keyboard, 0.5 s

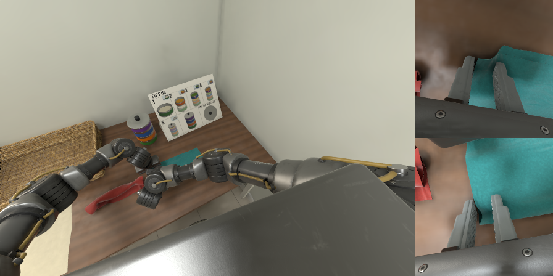R -255 740 240, -20 85 48, 89 -6 46, 20. L -295 742 330, -3 98 18, 89 -6 46, 24. Base. Camera 757, 0 81 59, 100 0 0

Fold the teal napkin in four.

R> d3 f1 w1 x8 L> d3 w1 x7
